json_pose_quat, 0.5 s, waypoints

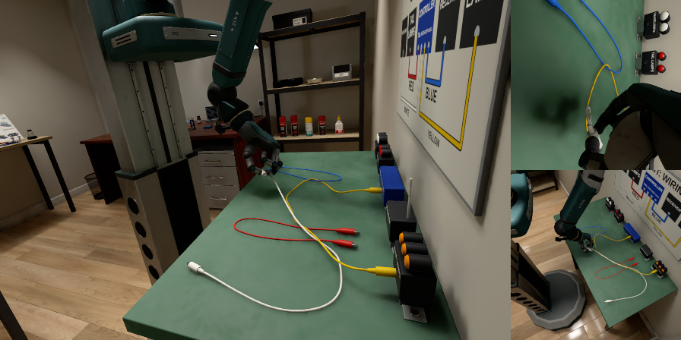R 353 -7 61, 24 -51 -82, 63 73 -27, 1, tips 19 36 106, 18 58 107, 6 46 63. Base. Camera 716 -506 298, -58 75 -33, 81 57 -12
{"arm": {"position": [0.353, -0.007, 0.061], "rotation": [0.205, 0.300, 0.907, -0.214], "gripper": 0.001, "thumb": [0.019, 0.036, 0.106], "index": [0.018, 0.058, 0.107], "middle": [0.006, 0.046, 0.063]}, "base": [0.000, 0.000, 0.000]}

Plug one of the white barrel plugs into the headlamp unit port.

{"arm": {"position": [0.371, 0.122, 0.062], "rotation": [0.222, 0.057, 0.951, -0.208], "gripper": 0.000, "thumb": [0.021, 0.055, 0.094], "index": [0.022, 0.041, 0.095], "middle": [0.006, 0.045, 0.062]}}
